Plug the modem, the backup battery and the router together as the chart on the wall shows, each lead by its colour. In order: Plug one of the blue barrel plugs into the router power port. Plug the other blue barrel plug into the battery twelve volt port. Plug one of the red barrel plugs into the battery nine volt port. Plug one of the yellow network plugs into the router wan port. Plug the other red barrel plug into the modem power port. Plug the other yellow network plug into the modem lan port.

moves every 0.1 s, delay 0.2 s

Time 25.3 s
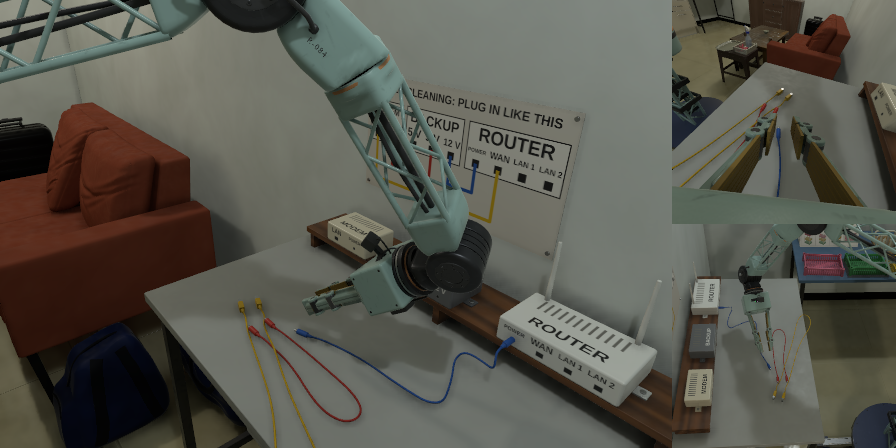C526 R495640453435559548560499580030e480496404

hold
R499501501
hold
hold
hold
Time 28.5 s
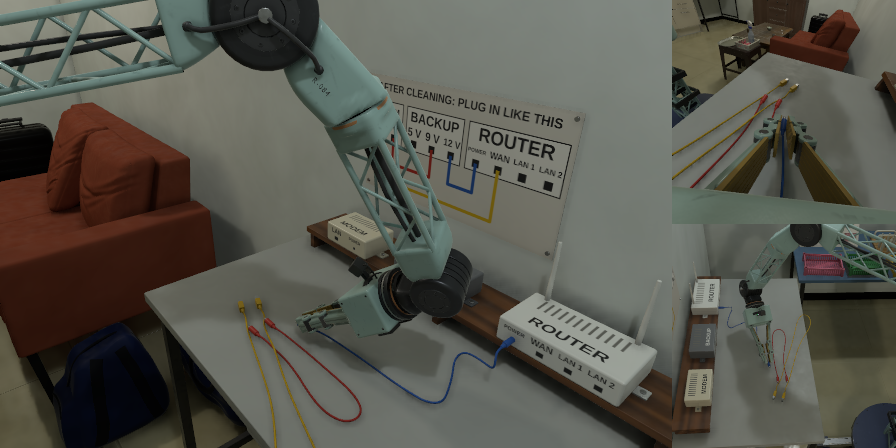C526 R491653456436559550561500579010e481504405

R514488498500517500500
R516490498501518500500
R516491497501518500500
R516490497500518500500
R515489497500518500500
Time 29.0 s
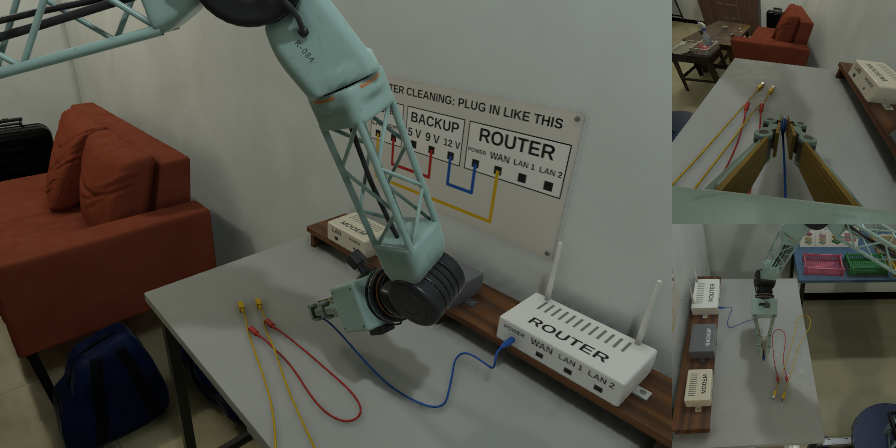C526 R497646455455559567583500556010e480492395

R515490498500518500500
R517490497500518500500
R516491497500518500500
R516492498500518499500
R517493498500518499500
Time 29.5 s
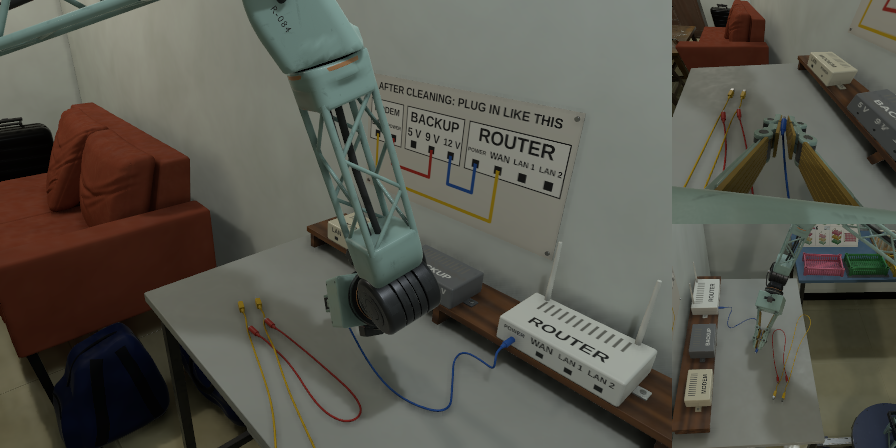C526 R506641454480559579597501524010e477483387

R517496497500518500500
R518498496500518500500
R518500497500518499500
R518501497499518499500
R518502497499518500500
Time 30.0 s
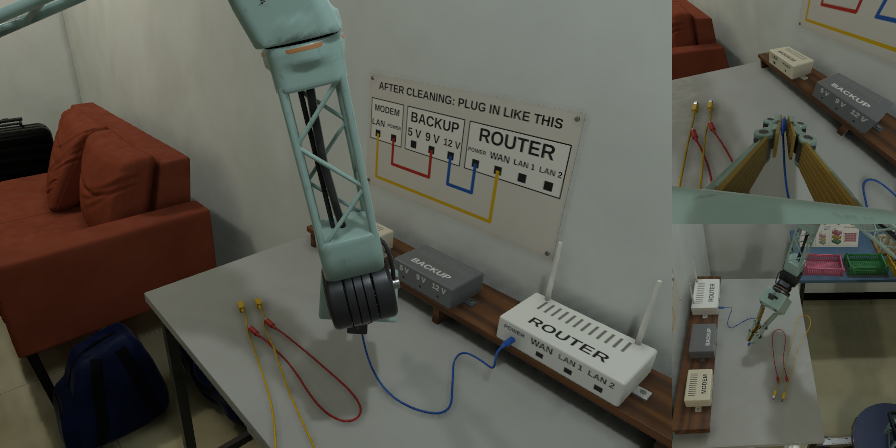C526 R516638453507558581600501491010e474476384

R518501497499518500500
R519501497499519499500
R519501498499519499500
R519501498500519499500
R519501498499518499500
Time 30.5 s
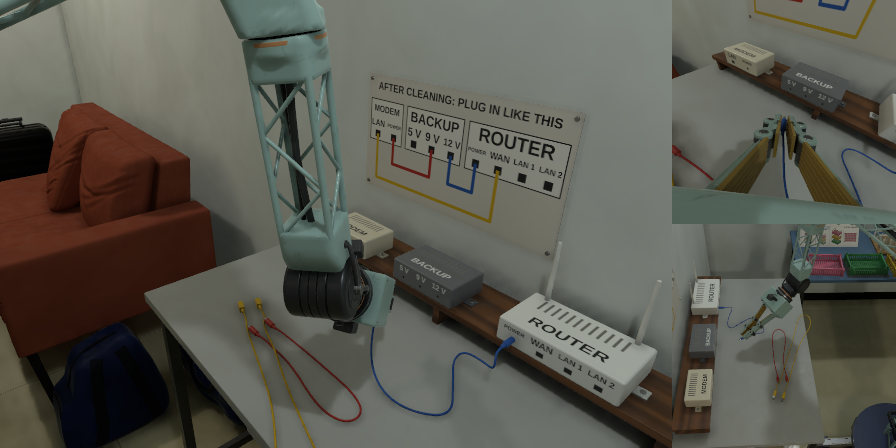C526 R526638451533559574591501458010e473473388

R519502500499518499500
R520503503499517499500
R520504506499515499500
R519504509499512499500
R517503511499509499500
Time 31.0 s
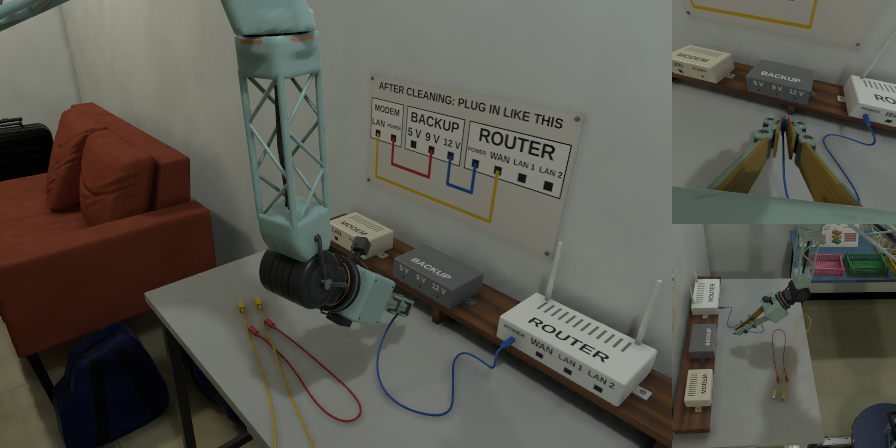C526 R536640450555559559573501431010e473473398

R514502511499506499500
R509501509
R505500506
R502500503
hold
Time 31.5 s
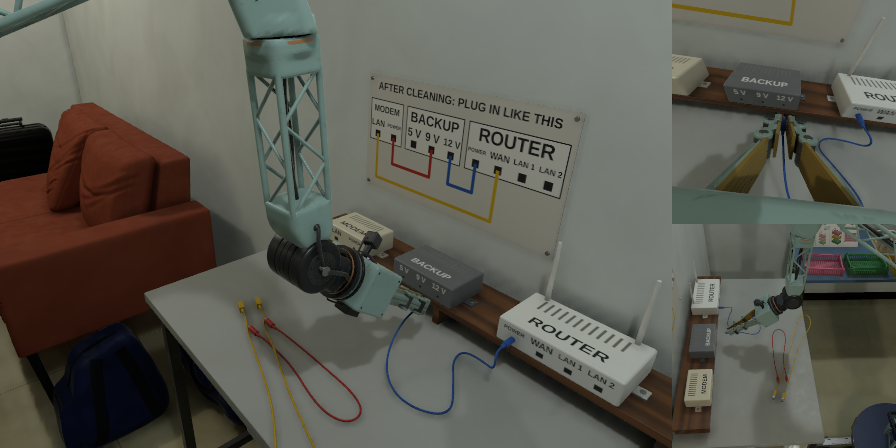C526 R544641454563559551563500422010e472475408

hold
R500500500
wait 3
R502500502
R504500505
R507500508
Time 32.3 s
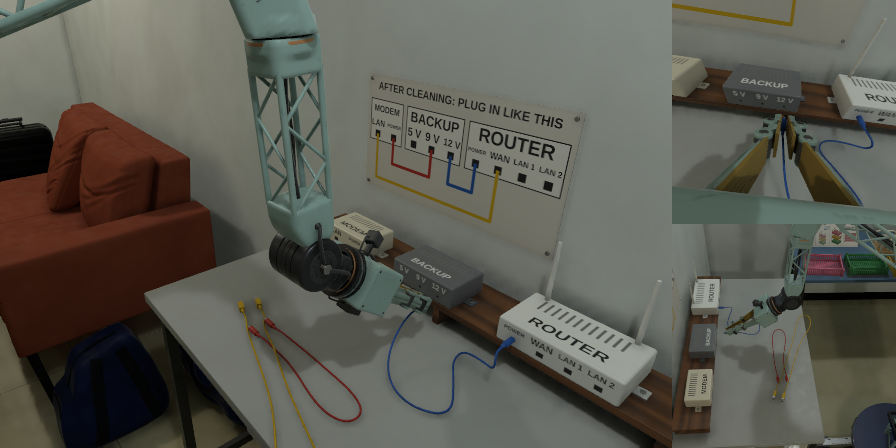C526 R545641455563559551563500422010e472475409

R510499510
R510499510
R508500508
R507500506501501499500
R507500505
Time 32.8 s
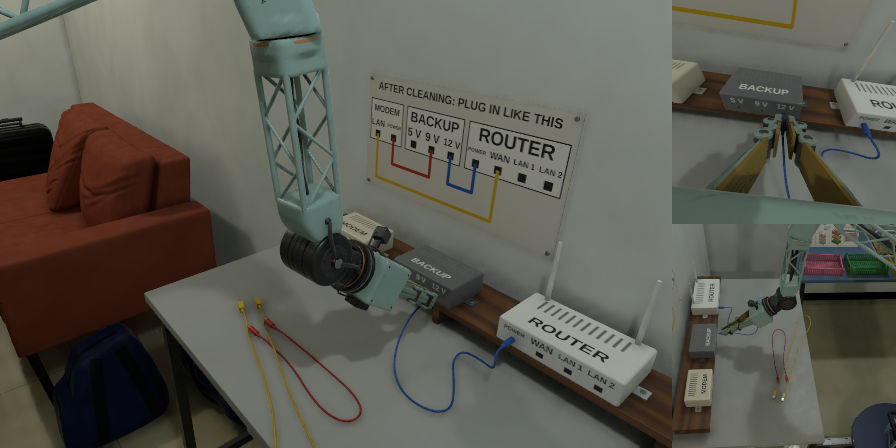C526 R549641459563559551563500422010e472476412

R507499505
R508499505
R508499505
R508499505
hold
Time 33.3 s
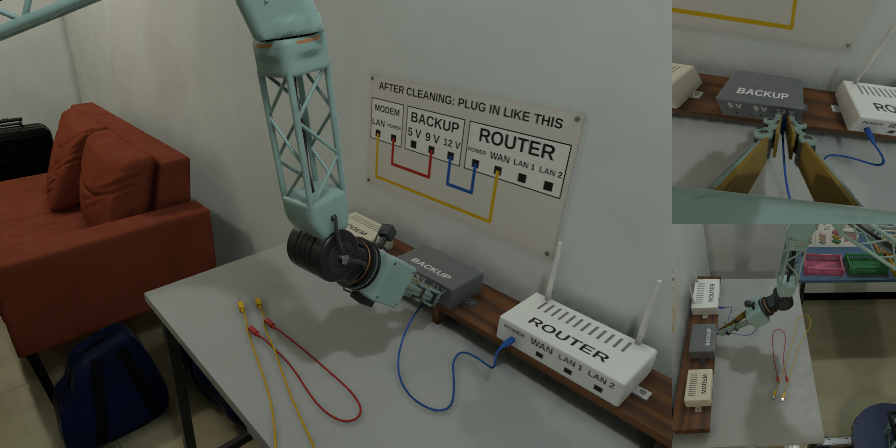C526 R551641461563559551562501422010e472477413

hold
R503499502
R501500500
R499500499
R498500499
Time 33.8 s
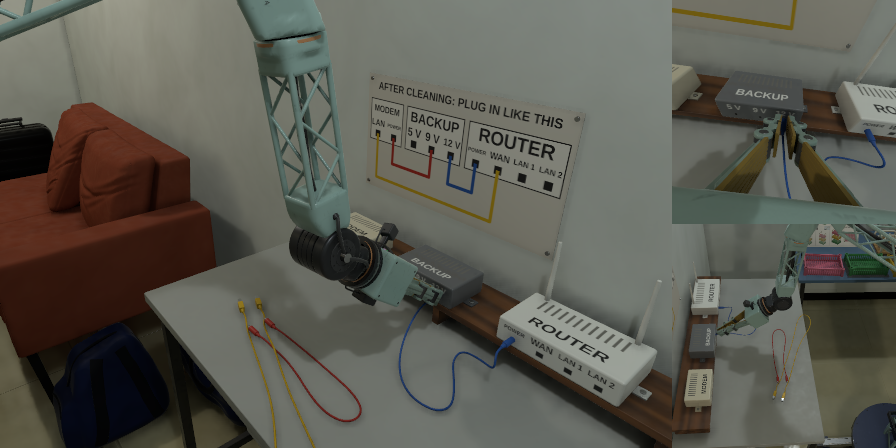C526 R552641462563559550562500422010e472477414

R498500499
hold
hold
R499500499500500501515
R500500500
hold
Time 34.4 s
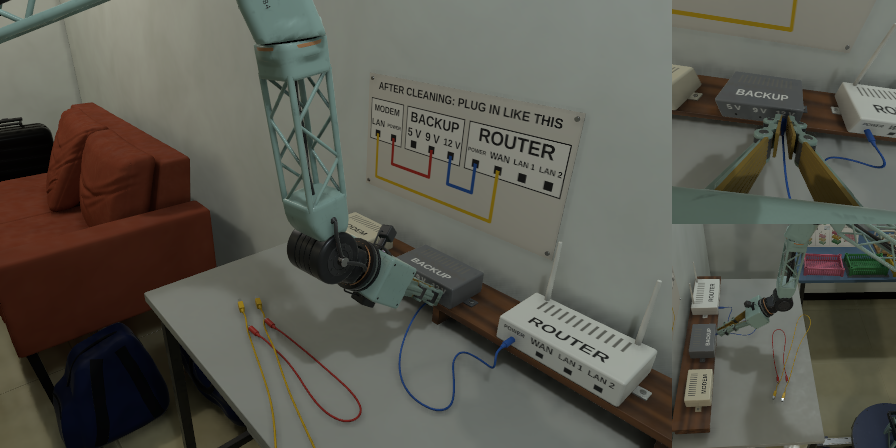C526 R552641462564558551562500422010e472478414

hold
hold
hold
R498497498500500500504
R494495495500499500500
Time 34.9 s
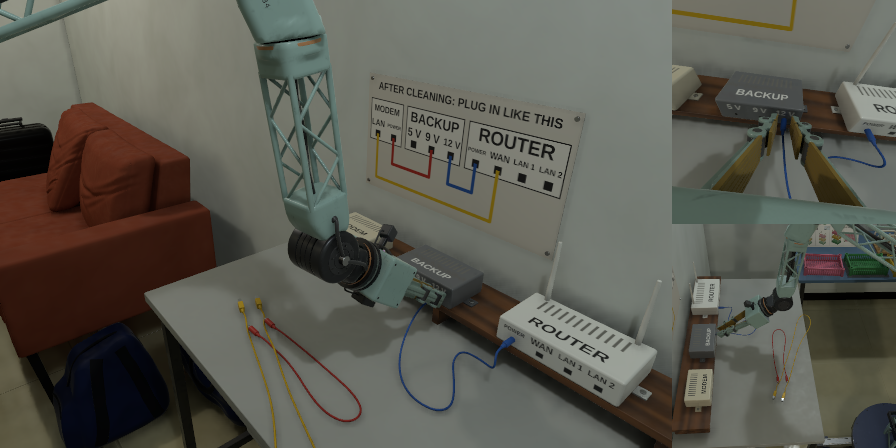C526 R552641462563558551562501422026e472477414

R488492492500498500500
R483492491500497500500
R478492493500493500500
R474493495500489500500
R472495497500485500500
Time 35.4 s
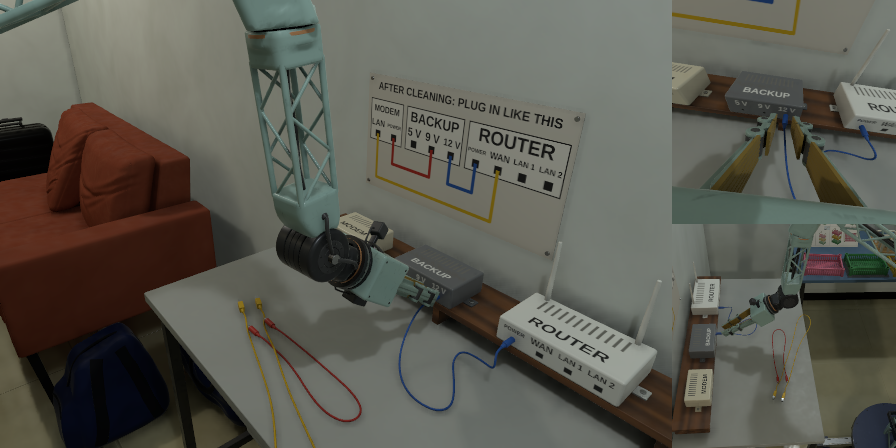C526 R546638458562558553565500424030e471473411

R471498500501482501500
R471500502501481501500
R470501502501480501500
R470500503501480501500
R471500502501480501500
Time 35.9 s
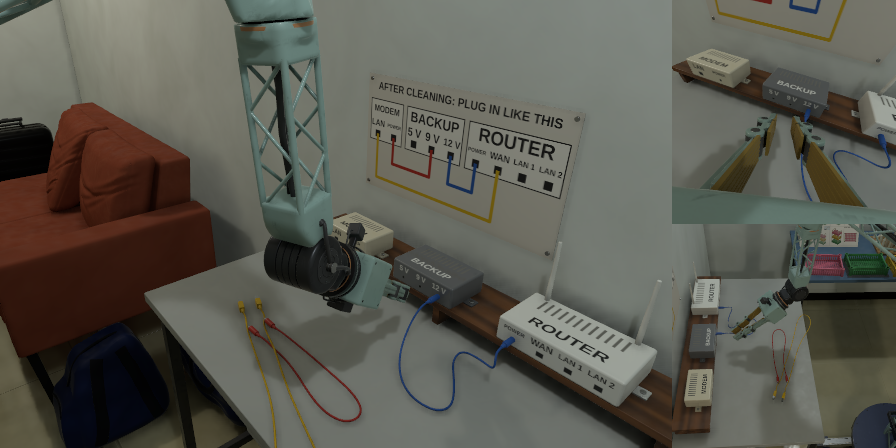C526 R530636458546558567583499445030e471470400

R470500503501479501500
R470501502501479502500
R470501501501480502500
R470501502500480501500
R471502502500480501500
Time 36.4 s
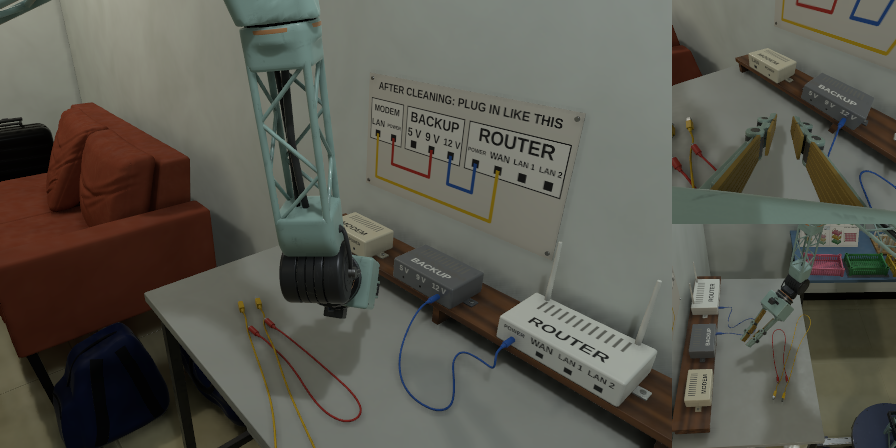C526 R514636459519559579597499477030e472471391

R471503502500480502500
R471503502501480501500
R470503502500480501500
R470503502500480501500
R470503502500481501500
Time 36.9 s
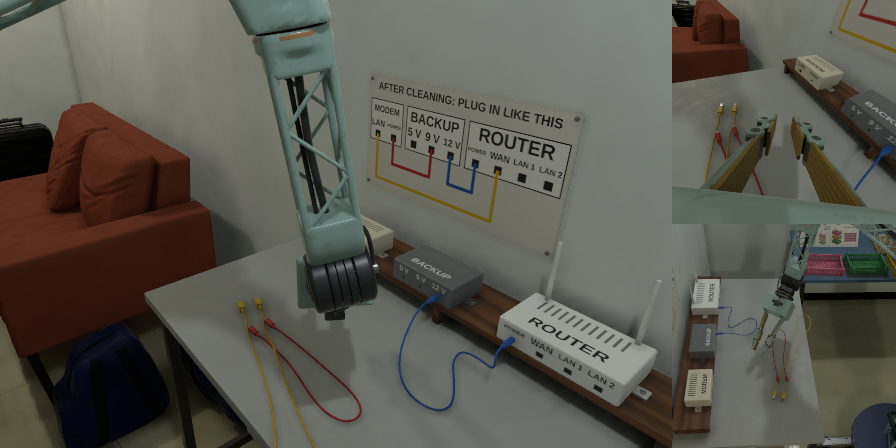C526 R498637459491559580599499512030e473473390

R471504502500481501500
R471504503500480501500
R472505503500481501500
R474506503500482501500
R479507503499485501500
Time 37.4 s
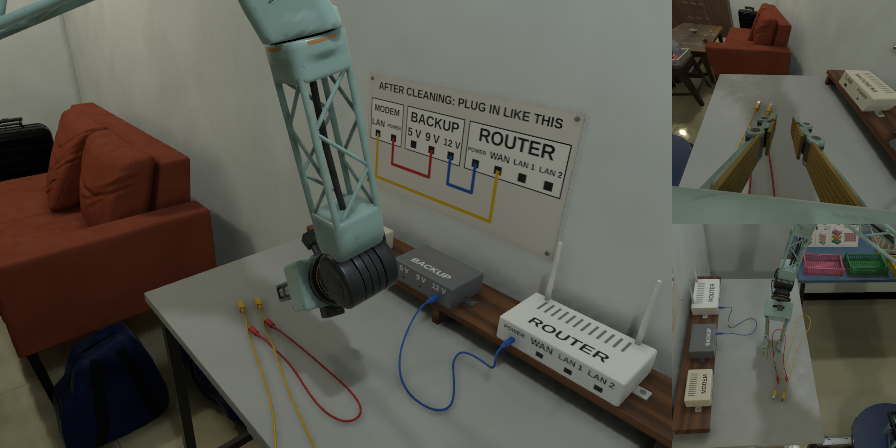C526 R482638460464559573589499545030e474476395

R485508503499488501500
R491507503500492501500
R495506502500496501500
R497503501500498500500
hold
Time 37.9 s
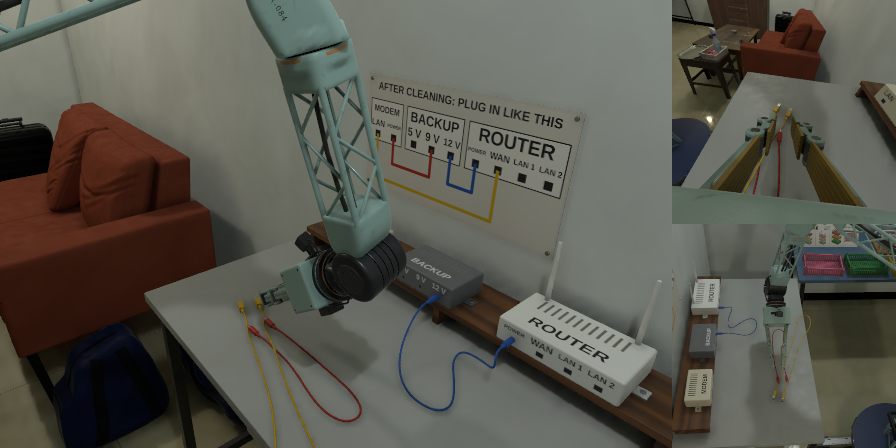C526 R473642462449559563578500563030e475481403

R501500500
hold
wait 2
R501505499500500500490
R502510499
R504518498
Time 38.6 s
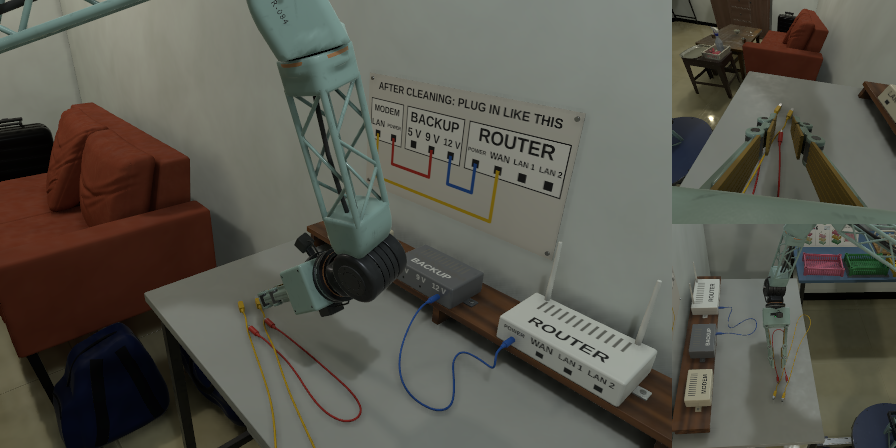C526 R473643462449559563577500564030e475482404

R505523497
R504524497
R504521497
R502516498499501499500
R501511500
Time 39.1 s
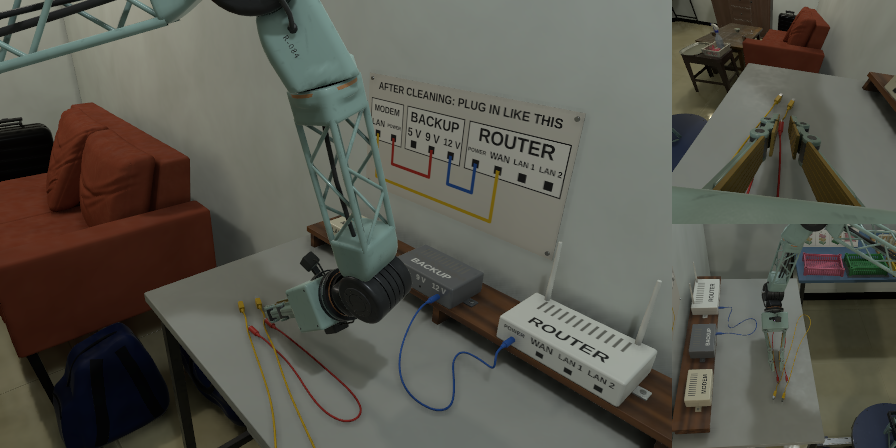C526 R475652461448558562577500564020e479492403

R499508501
R498507501
R496504502
R494501504
R493500505
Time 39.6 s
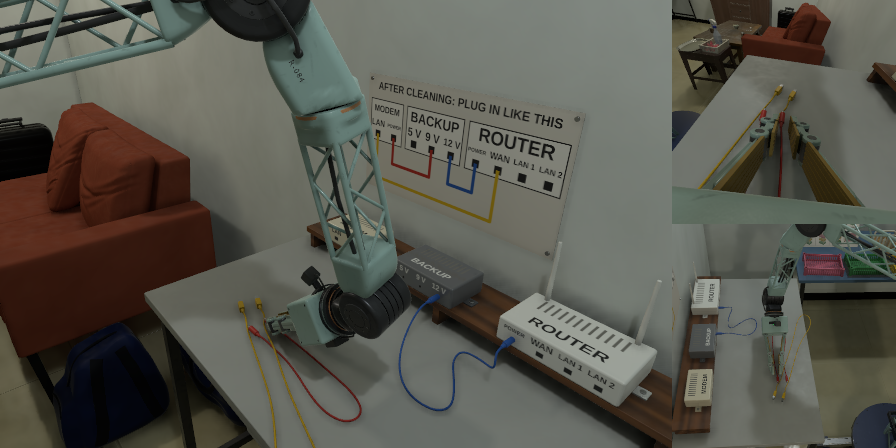C526 R475659460448559562577500564020e480498403

R493500505
R495500504
R497500503
R499500502
hold
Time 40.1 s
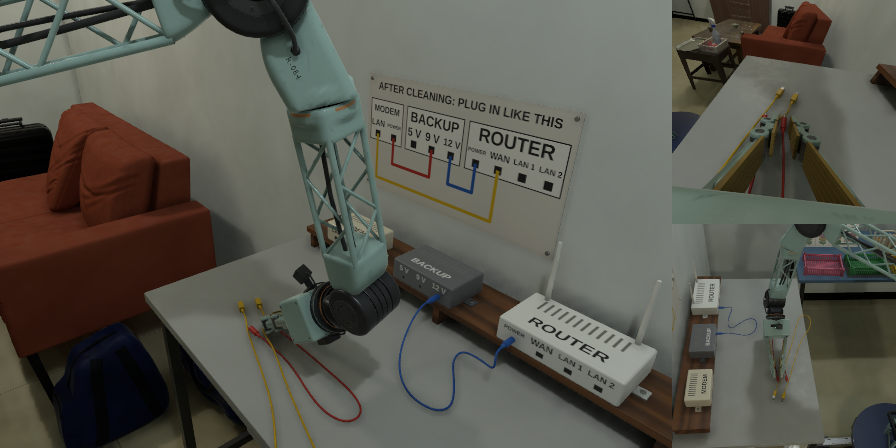C526 R471659463449559562577500563020e480496405

R500500500500500500480
hold
hold
hold
hold
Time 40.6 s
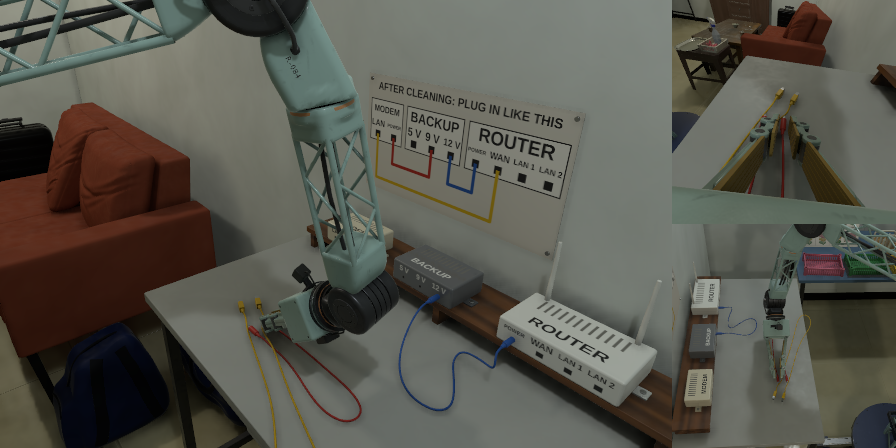C526 R471659463449559562577500563016e480496406

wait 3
R500497500
R500494500500501500500
R501489500500504500500
R502485500500507500500
R506482499501510500500
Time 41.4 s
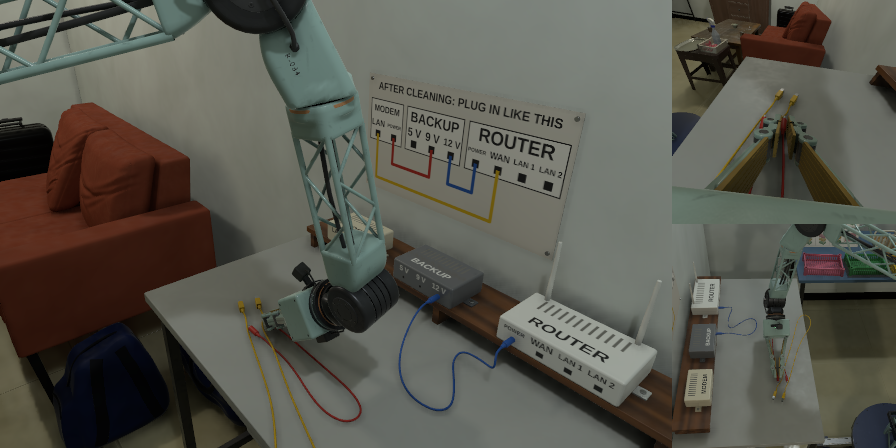C526 R471658463449559563578500563010e479495405

R511480499501513500500
R516482499501515501500
R519485499500517501500
R522488498500518500500
R523487497501518499500
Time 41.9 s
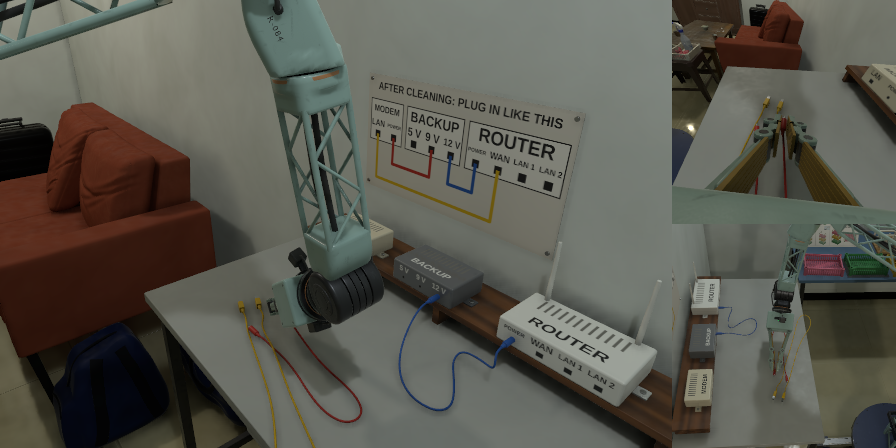C526 R476648463464559572589500545010e477484399

R523488497501517499500
R524489498501518500500
R524488498500518500500
R524489498500518499500
R524492498500518499500
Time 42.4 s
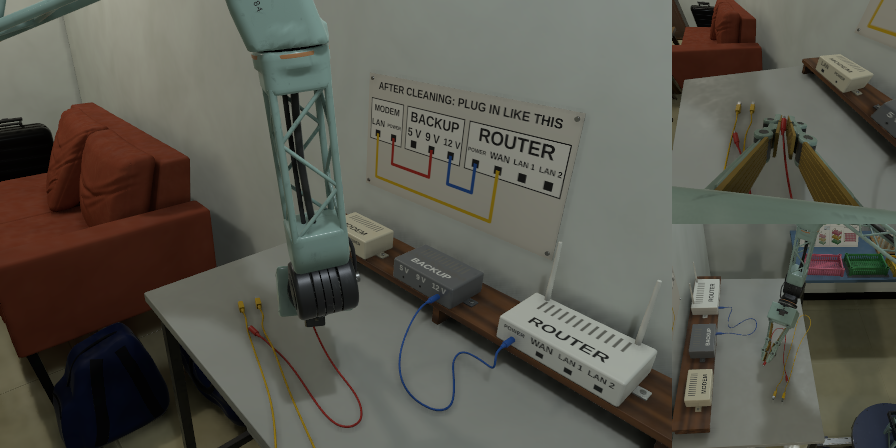C526 R488642462489559580599501513010e474476393

R524494498500518500500
R525496498500518500500
R526499498500518499500
R526502497500518499500
R526503497500519499500
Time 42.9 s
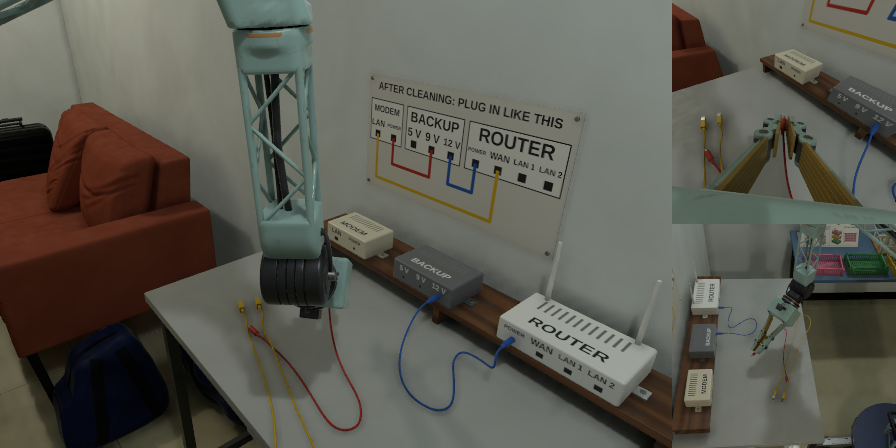C526 R502637461515559579598501480010e472471393

R526502498499519499500
R526502498499518499500
R526502498499519499500
R526503498499519499500
R526504501499518499500
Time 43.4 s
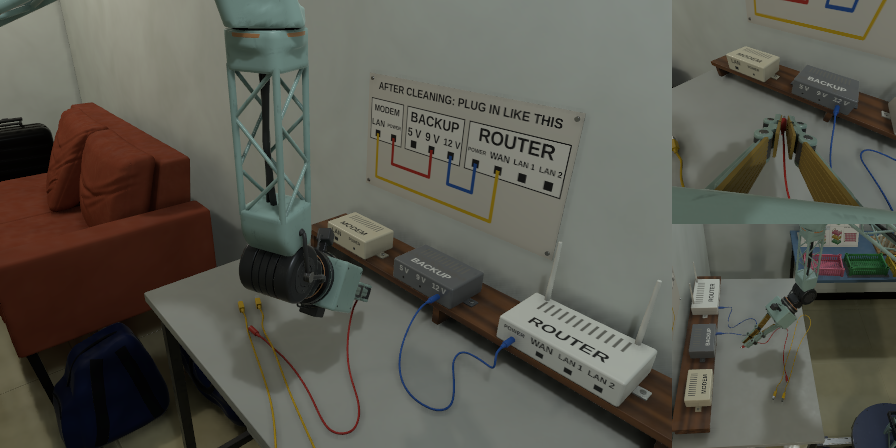C526 R517638460540559570586501450010e472471399

R526504504499516499500
R524504508498514499500
R521504510498511499500
R517503510499507499500
R513502510499504499500
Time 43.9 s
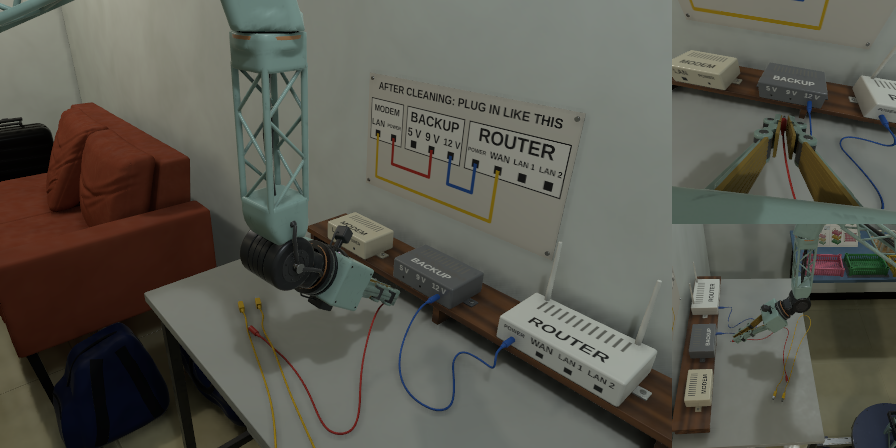C526 R531640460559559556568501427010e471473411

R509501508
R505500505
R502500502500501500500
hold
hold
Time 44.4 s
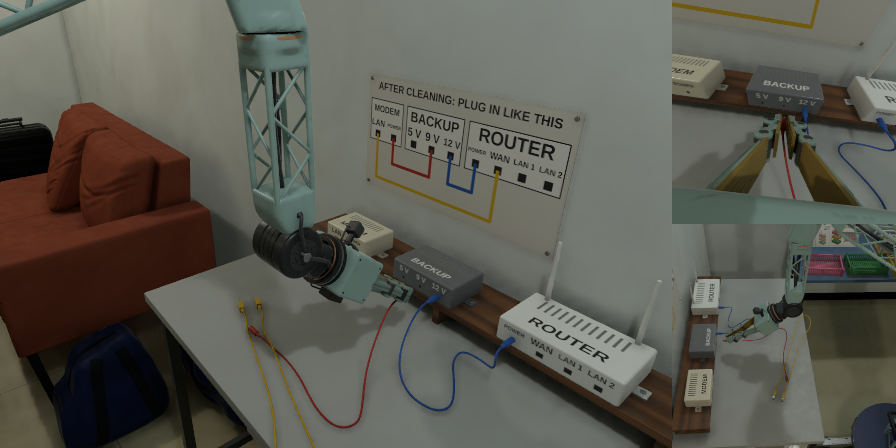C526 R537641465563559551563500422010e470474418

hold
hold
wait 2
R502500502
R504500505501500499500
R507500509
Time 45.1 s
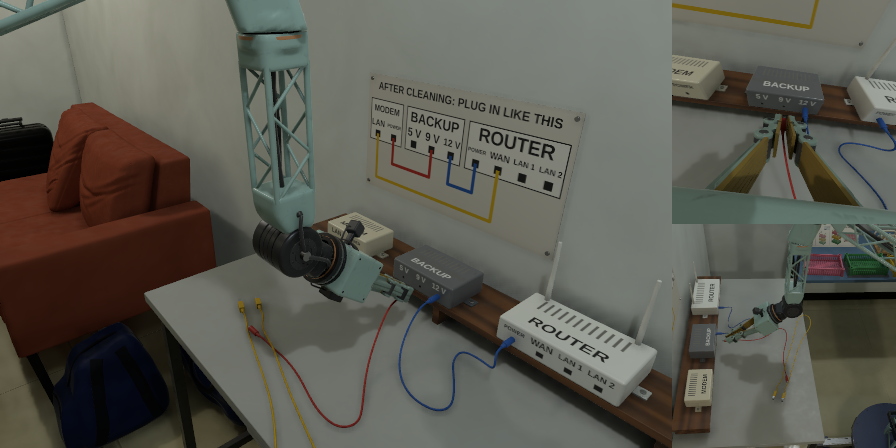C526 R537641465563559550563500422010e470474419

R509500510
R509500509
R508500507500501499500
R508500506
R507500505
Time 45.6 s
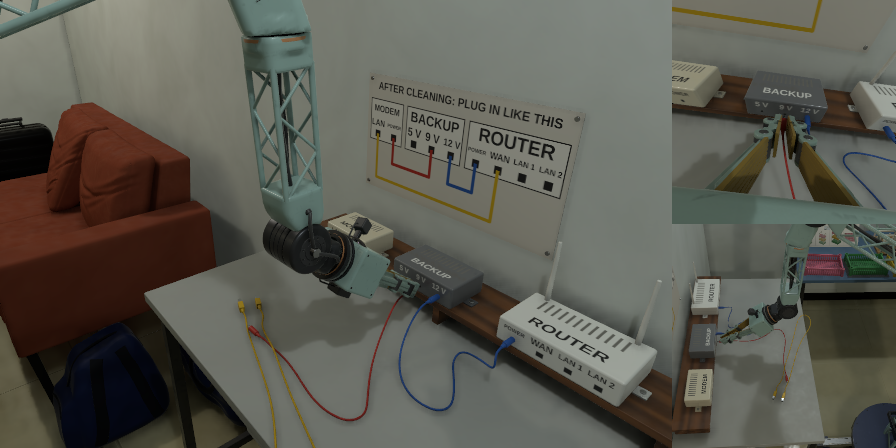C526 R541641470563558551563500422010e470476421

R507499505
R508499505
R508499505
R508499506
hold
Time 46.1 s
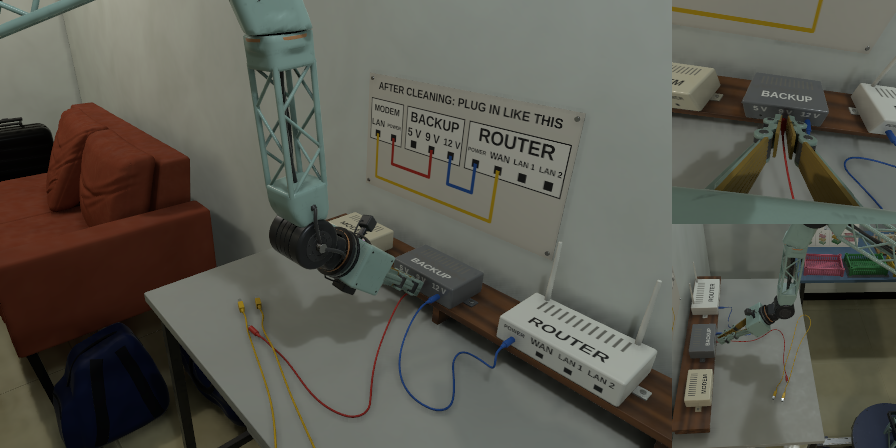C526 R544641471563559550562500422011e469476423

hold
hold
R502500502
R500500500
R499500499
R498500499
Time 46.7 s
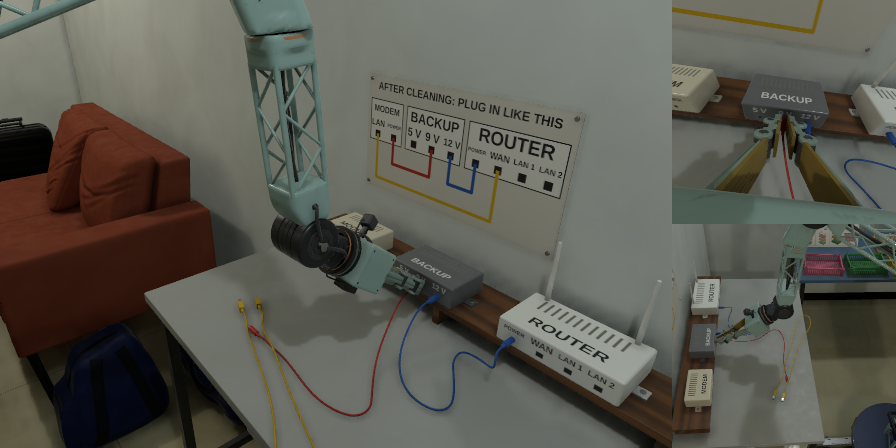C526 R544641472564559550562500422010e469476424

R498500499
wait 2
R499500499500500501515
R500500500
hold
R500500500
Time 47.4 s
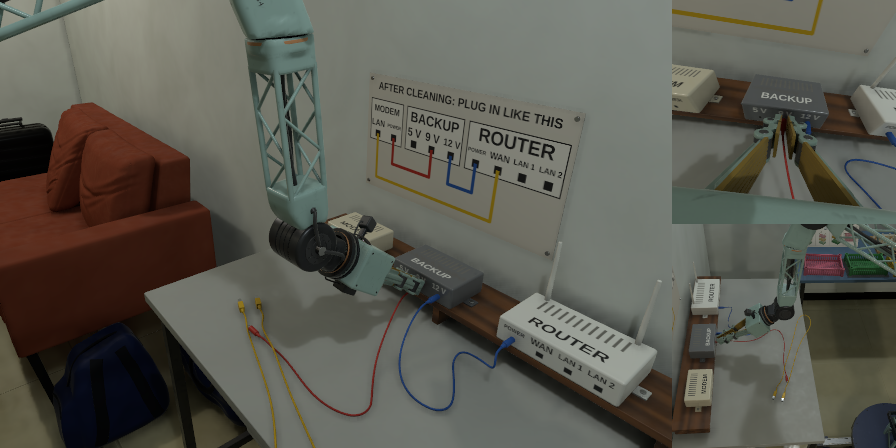C526 R544641472564557551562500421010e470477423

hold
hold
R497498498500500500504
R493495495
R488493493500498500500
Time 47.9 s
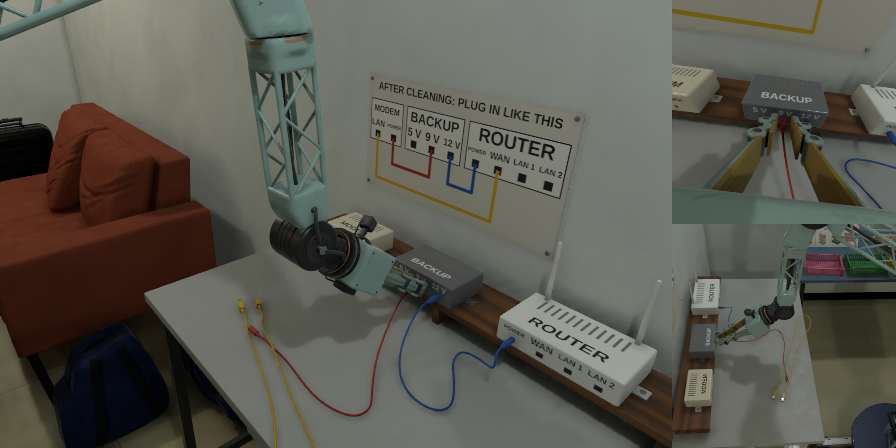C526 R544641472564558551562500422029e470477423

R483492492500496500500
R477491493500494500500
R470492496500491500500
R466495501500486500500
R464498504501483501500
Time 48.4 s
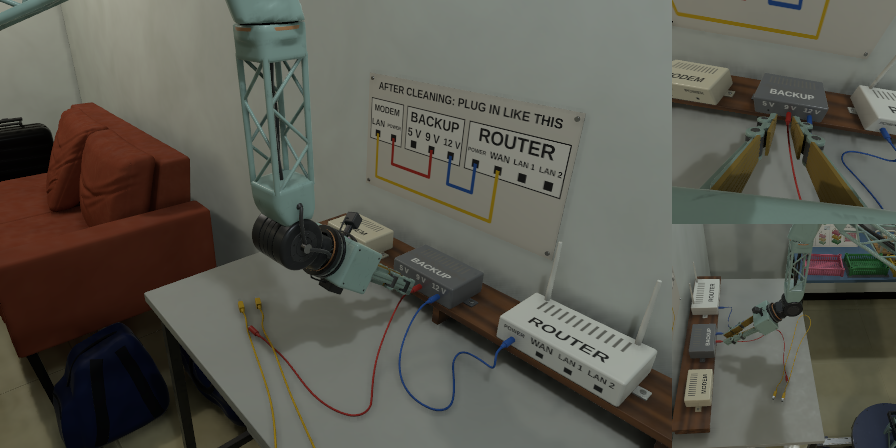C526 R534637468561558554567499425030e468472419

R463499505501482501500
R462499506501480501500
R461500507501480501500
R462500506501480502500
R462500507501480502500
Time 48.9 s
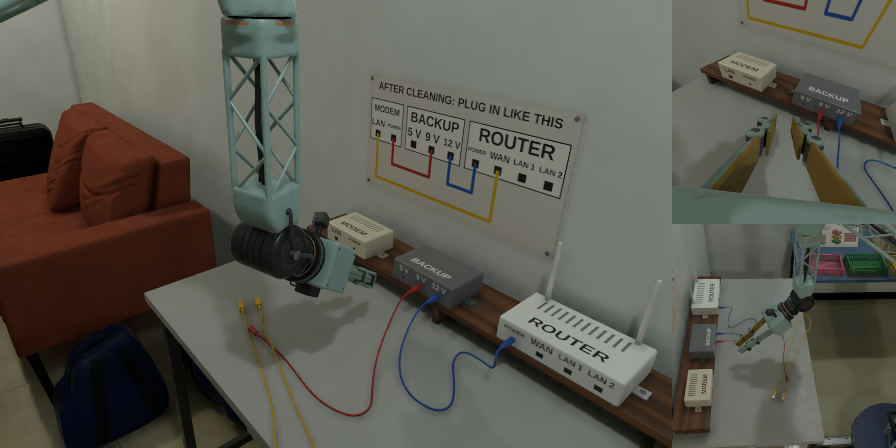C526 R514636470543558569586498448030e469469411

R463500505501480501500
R463502505501480501500
R462503506501480502500
R462503507501480502500
R462503506500480502500
